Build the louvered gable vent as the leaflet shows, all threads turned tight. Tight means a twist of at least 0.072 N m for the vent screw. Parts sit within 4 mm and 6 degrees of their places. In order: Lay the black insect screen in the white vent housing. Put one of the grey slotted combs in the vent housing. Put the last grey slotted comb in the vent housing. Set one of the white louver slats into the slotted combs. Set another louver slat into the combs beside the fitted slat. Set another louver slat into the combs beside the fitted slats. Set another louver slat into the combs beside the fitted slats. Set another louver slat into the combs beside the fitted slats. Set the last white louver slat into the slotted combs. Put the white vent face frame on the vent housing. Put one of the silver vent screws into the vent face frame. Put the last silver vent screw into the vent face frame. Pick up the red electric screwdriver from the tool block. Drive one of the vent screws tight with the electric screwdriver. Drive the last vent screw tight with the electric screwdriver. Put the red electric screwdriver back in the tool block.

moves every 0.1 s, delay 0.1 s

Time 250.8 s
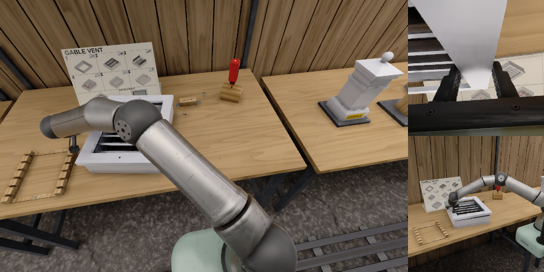C552 R388651386503571570400503501042e466575318

hold
R501499499500500499500
R501500499499500500500
hold
R501500499
R500503499
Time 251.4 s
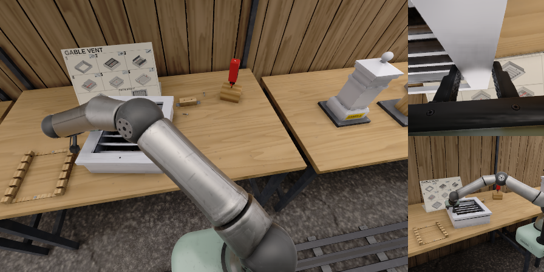C552 R389651386501572570400501501042e467575318

R500507499
R501508500
R501507500
hold
hold
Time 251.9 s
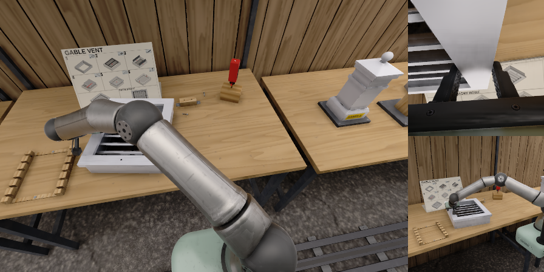C552 R388655386502572570400501501042e466577319

R501499499
hold
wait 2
R501500500500501501514
hold
R500500499500500499500
